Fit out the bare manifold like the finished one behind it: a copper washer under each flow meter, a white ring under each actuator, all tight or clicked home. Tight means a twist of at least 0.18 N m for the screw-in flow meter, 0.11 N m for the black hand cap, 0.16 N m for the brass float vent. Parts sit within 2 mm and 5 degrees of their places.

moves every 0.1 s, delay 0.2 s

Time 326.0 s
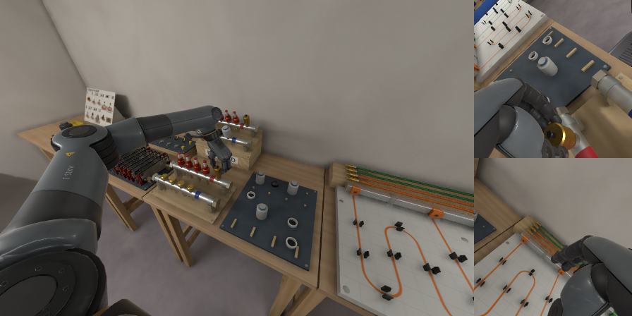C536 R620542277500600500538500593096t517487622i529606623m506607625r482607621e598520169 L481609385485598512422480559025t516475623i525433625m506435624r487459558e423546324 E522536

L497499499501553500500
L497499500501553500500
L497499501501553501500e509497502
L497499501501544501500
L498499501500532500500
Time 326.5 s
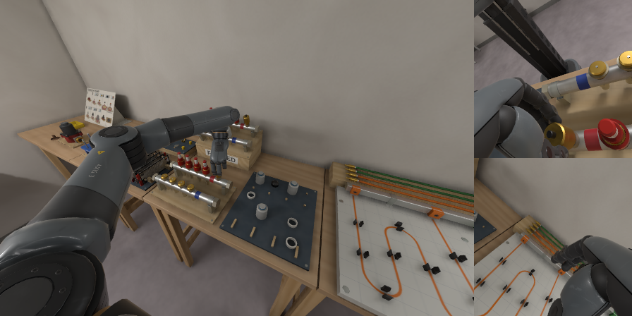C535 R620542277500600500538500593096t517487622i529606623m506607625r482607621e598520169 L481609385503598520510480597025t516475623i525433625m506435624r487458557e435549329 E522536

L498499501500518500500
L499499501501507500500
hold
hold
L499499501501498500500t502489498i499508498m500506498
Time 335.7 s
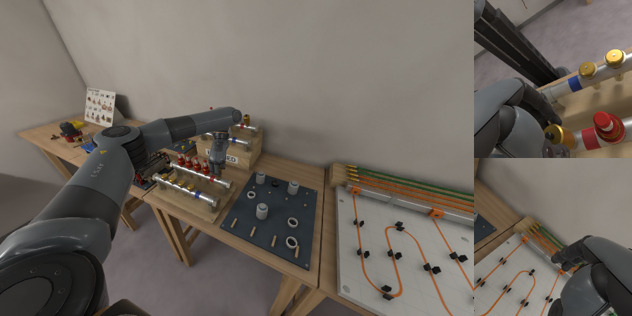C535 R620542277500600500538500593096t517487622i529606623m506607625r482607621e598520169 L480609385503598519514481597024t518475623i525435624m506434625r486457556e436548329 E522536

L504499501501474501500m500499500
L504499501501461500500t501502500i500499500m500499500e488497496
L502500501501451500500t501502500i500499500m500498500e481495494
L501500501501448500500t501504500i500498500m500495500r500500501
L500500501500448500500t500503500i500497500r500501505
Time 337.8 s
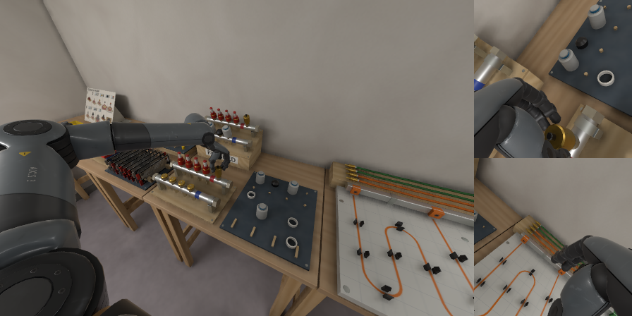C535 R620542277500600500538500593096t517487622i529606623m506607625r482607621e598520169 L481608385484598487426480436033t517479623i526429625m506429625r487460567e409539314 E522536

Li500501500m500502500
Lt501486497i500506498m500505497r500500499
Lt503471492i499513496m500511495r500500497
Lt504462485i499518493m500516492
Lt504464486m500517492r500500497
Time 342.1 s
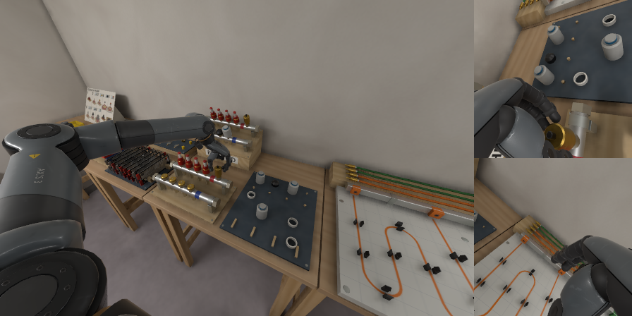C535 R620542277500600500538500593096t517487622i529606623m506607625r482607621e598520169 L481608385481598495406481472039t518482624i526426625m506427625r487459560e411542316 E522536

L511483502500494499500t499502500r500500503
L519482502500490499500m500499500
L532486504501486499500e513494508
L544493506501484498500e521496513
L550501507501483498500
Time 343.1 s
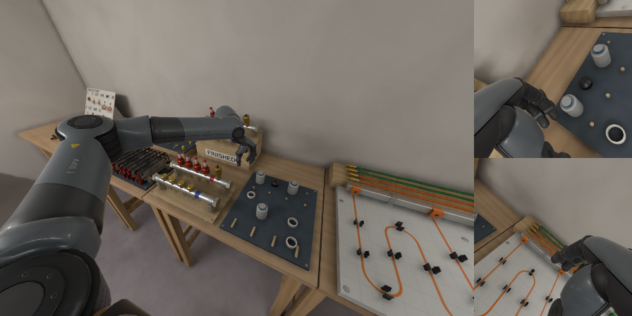C535 R620542277500600500538500593096t517487622i529606623m506607625r482607621e598520169 L513603390489599490425485436045t517484624i526423625m506423625r487460567e428541325 E522536

L548521506503483499500e545510509
L545522506503483499500
L537520505503484499500
L529518503502485499500
L519515502502489499500
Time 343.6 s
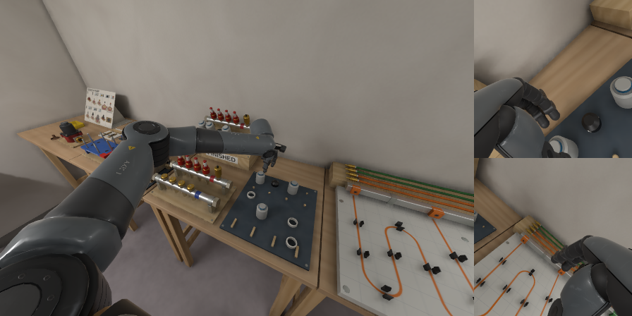C535 R620542277500600500538500593096t517487622i529606623m506607625r482607621e598520169 L539613393494599491449489415045t517484624i526423625m506423625r487460567e451548331 E522536

L511512502502493499500
L505507501501496500500
hold
hold
hold
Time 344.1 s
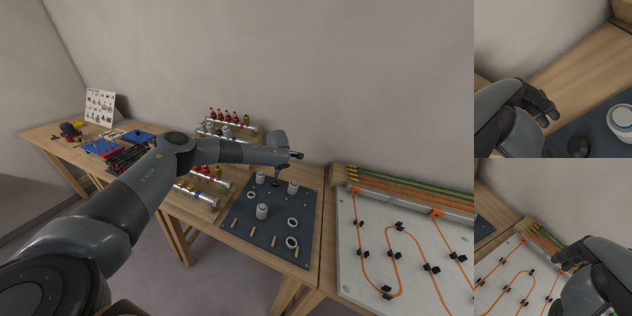C535 R620542277500600500538500593096t517487622i529606623m506607625r482607621e598520169 L550620394497600492465492407045t517484624i526423625m506423625r487460567e464553331 E522536

L500503500
L500508500
L499513500
L499517500
L500521499
L500523499e503509498
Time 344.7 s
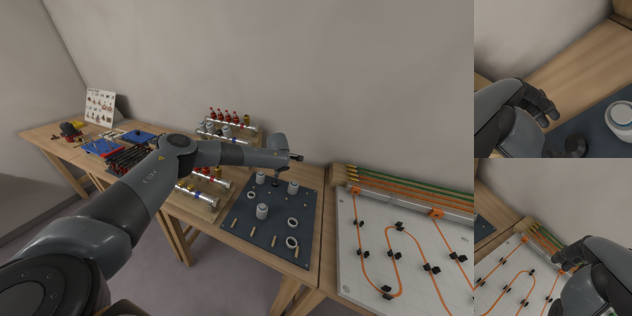C535 R620542277500600500538500593096t517487622i529606623m506607625r482607621e598520169 L550624395497600493465492407045t517484624i526423625m506423625r487460567e464555331 E522536

L500521500e503509498
L500518500500500499500e503508499
L500515500
L499509500
L499504500
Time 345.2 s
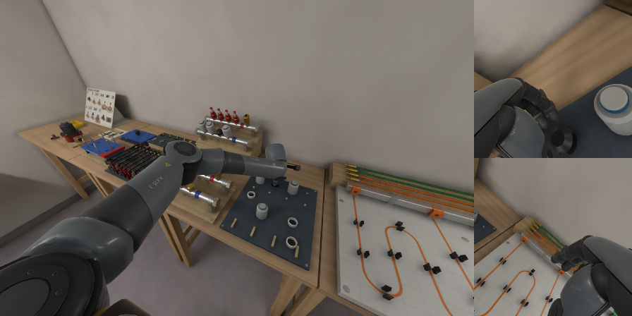C535 R620541277500600500538500593096t517487622i529606623m506607625r482607621e598520169 L550635394497600492465492407045t517484624i526423625m506423625r487460567e466560330 E522536

L500501500
hold
hold
Lt500497500i500504500m500503500
Lt500494500i499506500m500505500
Lm500505500
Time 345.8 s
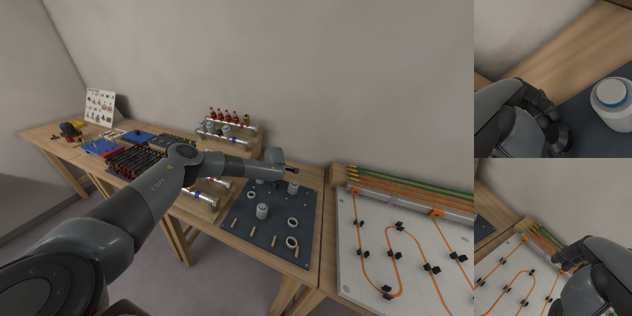C535 R620541277500600500538500593096t517487622i529606623m506607625r482607621e598520169 L550637394498600492465492407045t517484624i526423625m506423625r487460567e467561330 E522536

Lt500495500i499506500m500505500
Lt500496500i499506500m500505500
Lt500501500i500502500m500505500
Lm500505500
Lt501495499i500504499m500501499
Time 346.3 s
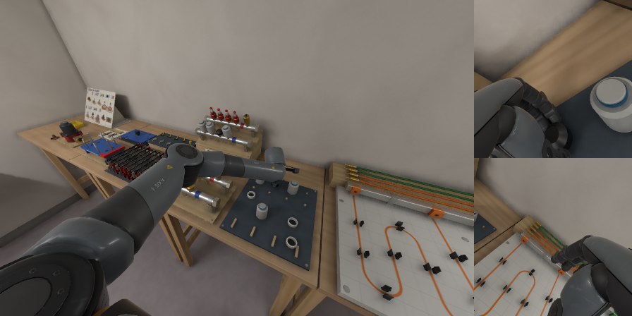C535 R620541277500600500538500593096t517487622i529606623m506607625r482607621e598520169 L550637394498600492465492407032t516479624i526430625m506430625r487460567e467561330 E522536

Lt501487498i499507499m500502499r500500497
Lt501488498i500506499m500501499
L500499500t501488498i499507499m500504499r500500497
L500494500i499507498r500500497
L499487500r500500497
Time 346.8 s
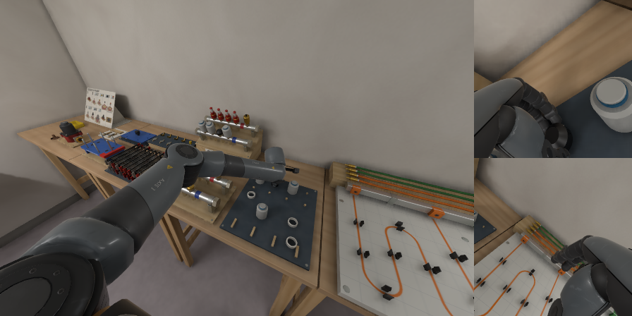C535 R620541277500600500538500593096t517487622i529606623m506607625r482607621e598520169 L550637394498600492465492407030t516478624i526431625m506431625r487460565e467561330 E522536

L496478499500499500500r500500497
L491471498500497500500t502488497i499507498m500504498r500500497
L483467497500493500500
Re500500499 L475464495500491500500t502487497i499508498m500505498r500499497e474476502
L466464494500489501500t502486497i499509498e467473500
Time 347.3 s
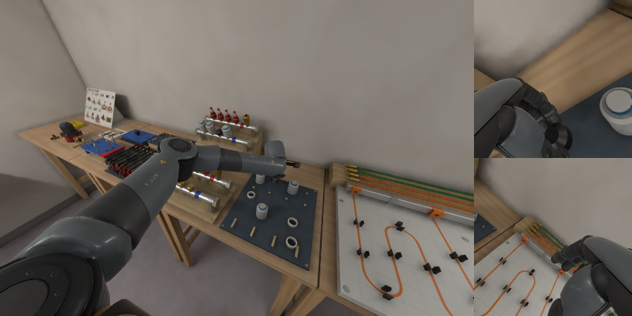C535 R620542277500600500538500593096t517487622i529606623m506607625r482607621e598520169 L548628394498600493467492406030t516478624i525431625m506431625r487460560e462557331 E522536

L459467493499489501500t502485497m500506498
L456471492499489500500r500499499
L454475491500488500500
L452478491500488501500r500499499
L451480491499489501500
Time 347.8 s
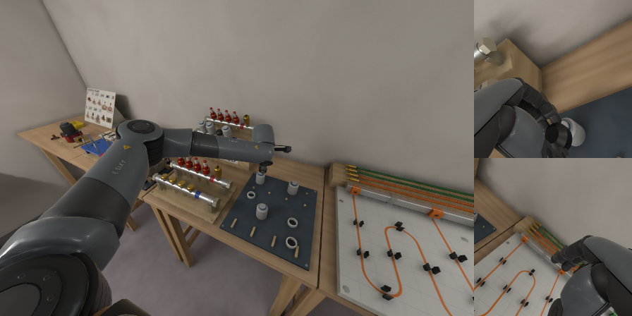C535 R620542277500600500538500593096t517487622i529606623m506607625r482607621e598520169 L529611390500600493486493401030t516477623i526431625m506431624r487458557e444545330 E522536

L451482491499489500500e463486484
L450485491499489500500e464485481
L448488490499488501500
L448490490499488501500
L448492490499489501500
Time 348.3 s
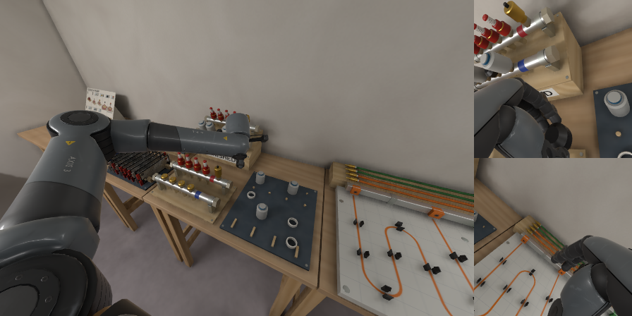C535 R620542277500600500538500593096t517487622i529606623m506607625r482607621e598520169 L502600385501600493508493401029t516477623i526431625m506431624r486457556e422537322 E522536

L448494490499489500500
L447497490499488500500
L447499490499488501500
L448504490500489501500
L450508491500489500500
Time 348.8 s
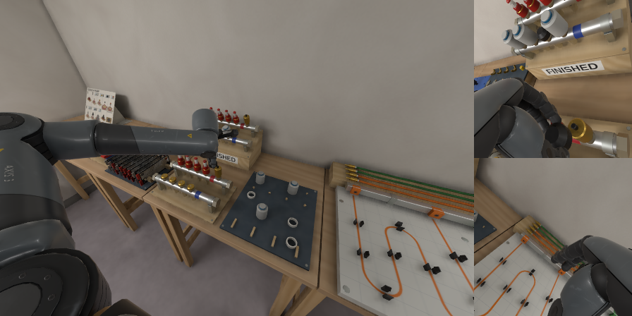C535 R620542277500600500538500593096t517487622i529606623m506607625r482607621e598521169 L474596380503600493530492405029t516477623i526431625m506431624r486457556e404534308 E522536

L453514491499489500500
L459520492499489501500
L470524495500489501500
L482525497500490501500
L491521498500493501500
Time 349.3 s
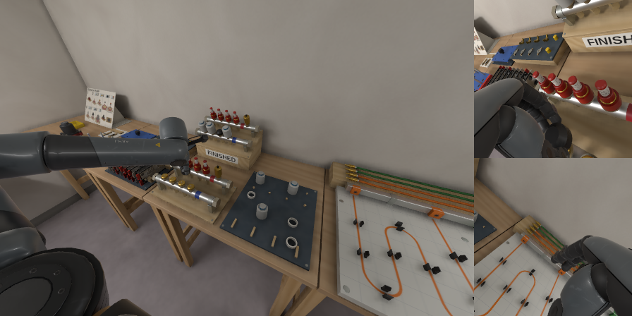C535 R620542277500600500538500593096t517487622i529606623m506607625r482607621e598521169 L447602375504600493549492413029t516477623i526431625m506431624r486457556e394533293 E522536

L497515499500496500500
L499508499500498500500
L500502500500499500500
hold
hold
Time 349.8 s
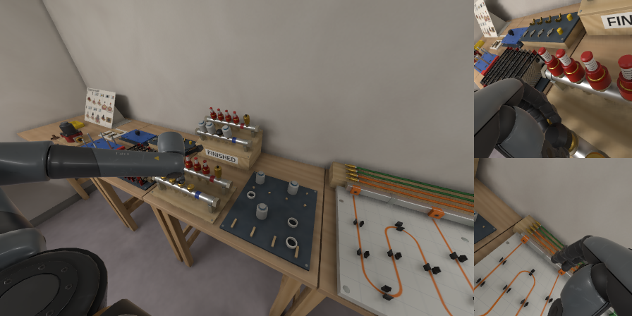C535 R620542277500600500538500593096t517487622i529606623m506607625r482607621e598520169 L442611374504600493559492420029t516477623i526431625m506431624r486457556e393534293 E522536

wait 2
L500502499
L500505499
L500506499
L500506500
L501506500
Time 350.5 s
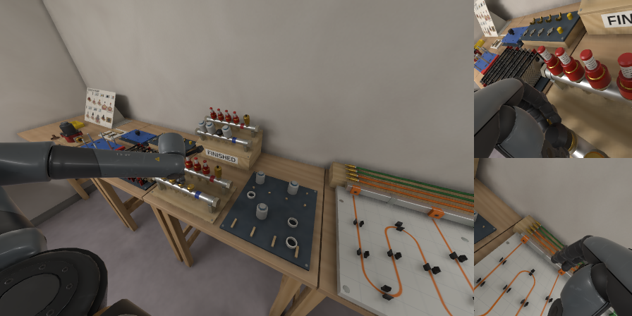C535 R620542277500600500538500593096t517487622i529606623m506607625r482607621e598520169 L442613374504600493559492420029t516477623i526431625m506431624r486457556e393535294 E522536

L501506500
hold
hold
hold
L500502500500514500500
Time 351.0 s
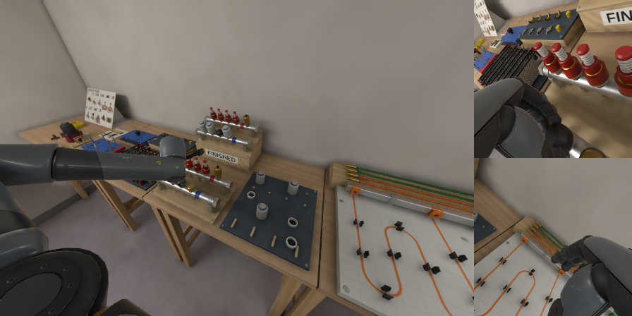C535 R620542277500600500538500593096t517487622i529606623m506607625r482607621e598521169 L442615374504600494559492420029t516478623i525431625m506432624r486457556e394535295 E522536

L500502500500529500500
L500502500499542499500
L500503499499550499500
L500502499500548499500
L501502499500543499500
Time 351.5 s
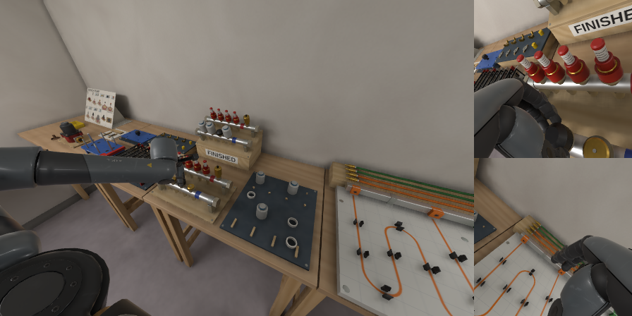C535 R620542277500600500538500593096t517487622i529606623m506607625r482607621e598521169 L442615374502600492525492403029t516478623i525432625m506432623r486457556e391534289 E522536

L500502499500540500500
L499503499499538500500
L499503500499536500500
L498503501499536500500
L498503501499538500500
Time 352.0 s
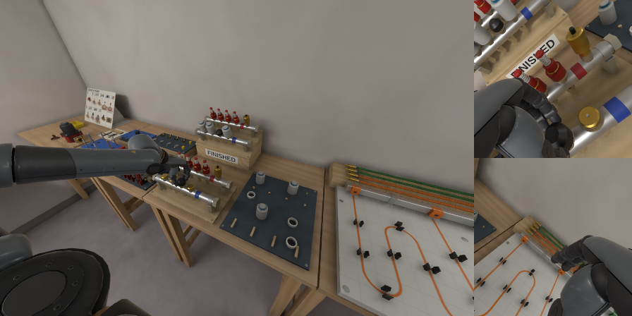C535 R620542277500600500538500593096t517487622i529606623m506607625r482607621e598521169 L442615374496600494447492415029t517478623i525431625m506432623r486457556e390532284 E522536

L499503501499541500500
L499503501500544500500e513504526
L499503500500550500500
L499502500499554500500
L499502501499555500500
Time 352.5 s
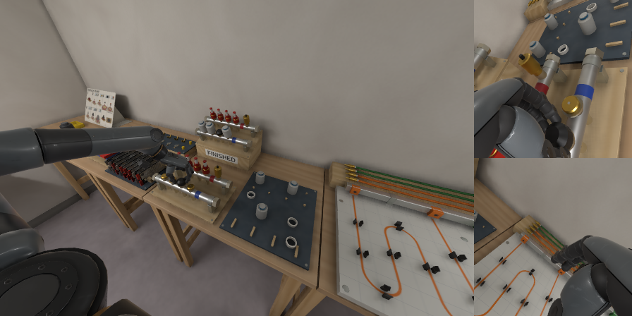C535 R620542277500600500538500593096t517487622i529606623m506607625r482607621e598521169 L442615374492600498404492473029t518477623i526431625m506433623r486457556e394534294 E522536

L499502501499555500500t500486497i499510498e527510534
L499502501499555500500
L499502501500555500500
L499502502500555500500e523506520
L500502502500555501500
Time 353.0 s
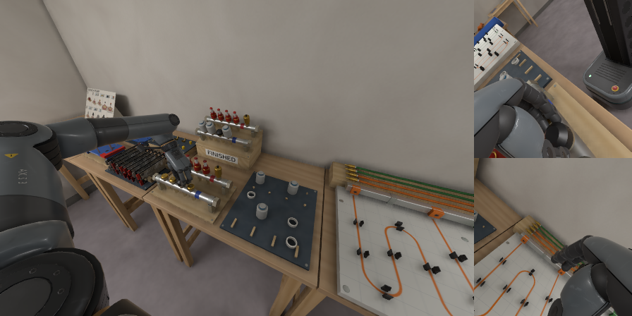C535 R620542277500600500538500593096t517487622i529606623m506607625r482607621e598521169 L442615374495600506428492569029t517477623i526431625m506432624r486457556e406539312 E522536

L500502502500555501500
L500502502500550500500e508501506
L500502502500537500500
L501502502500523500500
L501502502500511500500
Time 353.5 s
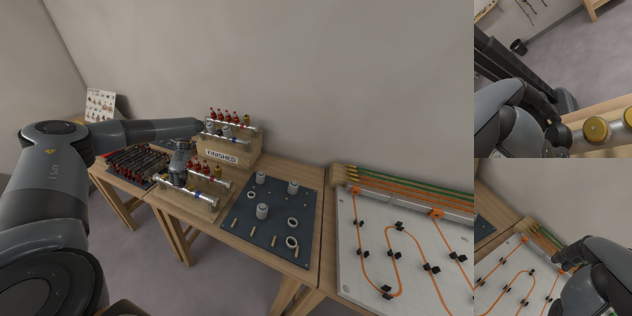C535 R620542277500600500538500593096t517487622i529606623m506607625r482607621e598521169 L442615374502600507520492598029t517477623i526430625m506432624r486457556e414541319 E522536

hold
hold
L500501501501499500500t500493499i500506499m500503500
L499500500501496500500t500499500i500501500m500501500
L500499500500484500500t500501500i500499500m500499500
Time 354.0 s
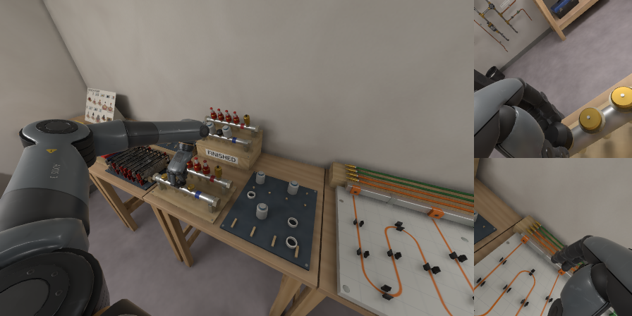C535 R620542277500600500538500593096t517487622i529606623m506607625r482607621e598521169 L442615374503600507540493591029t516477623i526430625m506431624r486457556e415541319 E522536

L500499500500470500500t501501500i500498500m500498500e500497499
L501498501500457500500t501502500i500498500m500498500
L502496501500448500500t500502500i500497500m500498500
L501498500500444500500t500502500m500498500
L500499500501443500500t500501500m500499500e479493482
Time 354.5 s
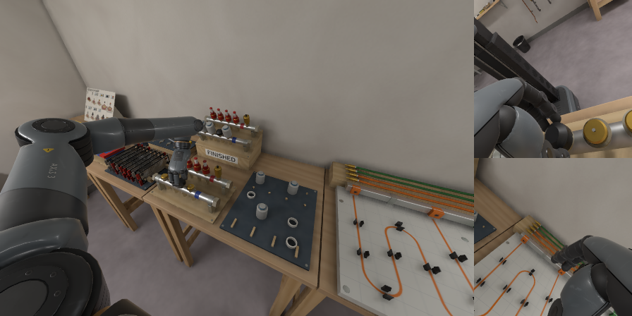C535 R620542277500600500538500593096t517487622i529606623m506607625r482607621e598520169 L442614373499600508498492600034t516479624i526428625m506429624r486457556e414540318 E522536

L499500500501443500500i500498500r500501502
L499500499500442499500i500499500m500499500r500502506
L500500500500442499500i500500499r500502508
L500500500501443500500
L500500500501447500500r500500504
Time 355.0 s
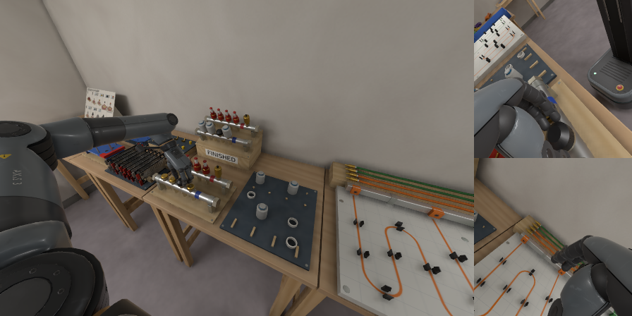C535 R620542277500600500538500593096t517487622i529606623m506607625r482607621e598520169 L442614373492600503411492545038t516481624i526425625m506427624r487459559e402537307 E522536

L500499500501451500500r500500503
L500500500501456500500
L500500499501461500500
L500500499501464500500
L501500499501465500500
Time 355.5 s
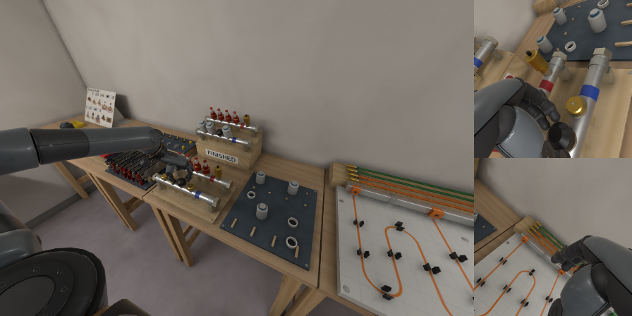C535 R620542277500600500538500593096t517487622i529606623m506607625r482607621e598520169 L442614374493600495414491450038t516481624i526426624m506426624r487460566e392533290 E522536

L501500499501464500500
L501500499501464500500
L501500500500462500500
L500500501500457500500
L499500501501452500500
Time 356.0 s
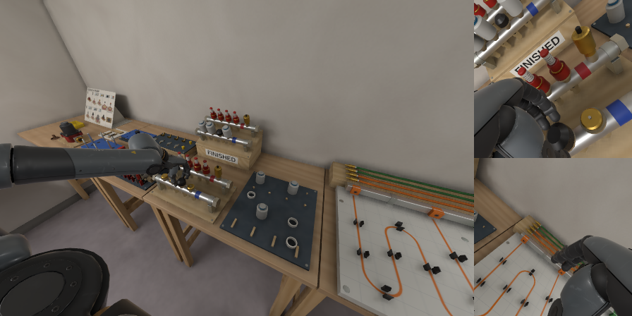C535 R620542277500600500538500593096t517487622i529606623m506607625r482607621e598520169 L443614373497600492465492407038t516481624i526426624m506426624r487460567e390532283 E522536

L499500501501447500500
L499500501500443500500e514507532
L499500501500442500500
L500499500500443501500
L500502499499442501500
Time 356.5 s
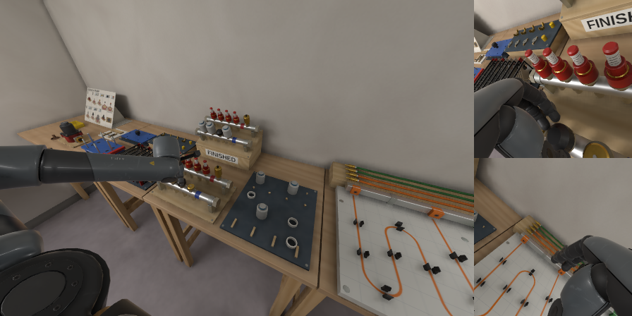C535 R620542277500600500538500593096t517487622i529606623m506607625r482607621e598520169 L442614374505600493555491417038t516481624i526426624m506426624r487460567e393535293 E522536

L500502499499443501500e527505533
L501502499499455501500
L501501499499469501500
L500501499499483500500
L500500499500494500500
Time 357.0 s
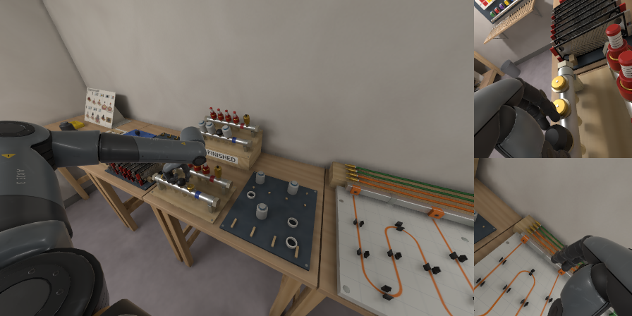C535 R620542277500600500538500593096t517487622i529606623m506607625r482607621e598520169 L442615374508600501600492503038t516481624i526426624m506426624r487460567e405538310 E522536

hold
hold
hold
hold
L500501500t500495500i500504500m500505500
L500501500500500499500
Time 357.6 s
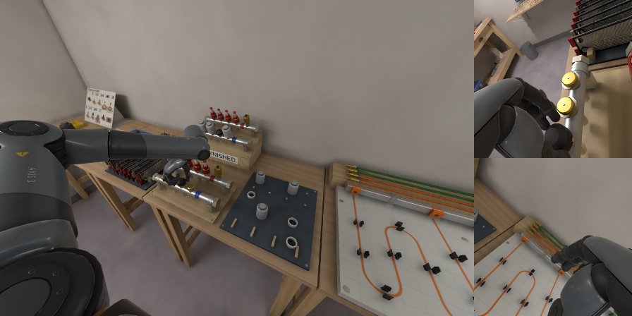C535 R620542277500600500538500593096t517487622i529606623m506607625r482607621e598520169 L442615374507600502598493518038t516481624i526426624m506426624r487460567e407539312 E522536

Lt500495500i500504500m500505500
Lt500501500i500504500m500502500
Li500504500m500499500
L500500500500503500500t501498500i500499500m500501500
L500500500500514500500t501491499i500501500m500503499r500500499
L500500501500527500500t501487497i500503499m500506498r500500497
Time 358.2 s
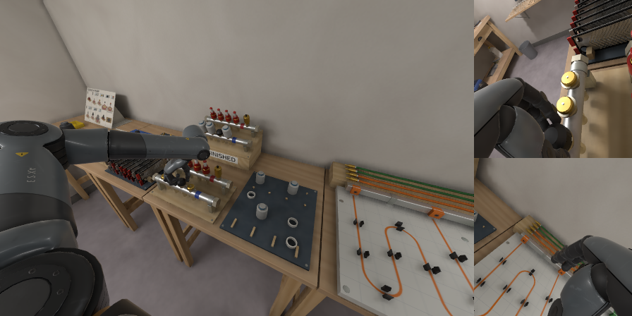C535 R620542277500600500538500593096t517487622i529606623m506607625r482607621e598520169 L442615374508600502598492518033t516480624i526431625m506430625r487460567e407539312 E522536

L500500501500540500500i500504499
L499500501500548500500t500489498i500505499r500500497
L499500501500552499500m500506498r500500497
L500500501500553499500t501487497i500505499m500507498r500500497
L500500500500553499500t501484497i500505499r500500497
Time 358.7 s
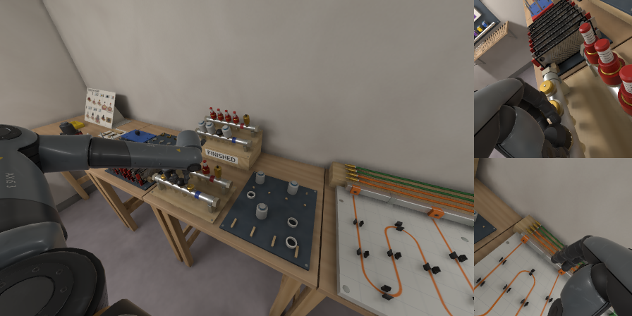C535 R620542277500600500538500593096t517487622i529606623m506607625r482607621e598520169 L442615374507600497592492462030t517477623i526431624m506431624r487460564e400537304 E522536

L500500500500551500500r500500497
L500499500501539500500
L499499500501524499500i500506499m500507498r500499498
L499500501500518499500
L499500501499517499500
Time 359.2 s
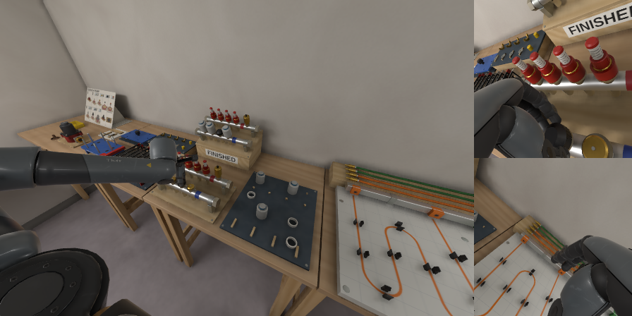C535 R620542277500600500538500593096t517487622i529606623m506607625r482607621e598521169 L443615374501600492524492403029t517477624i526431624m506431624r487460559e391534289 E522536

L499500501500517499500r500499499
L499500500500518499500
L500500500499525499500
L500500500499533500500
L500500500500536500500
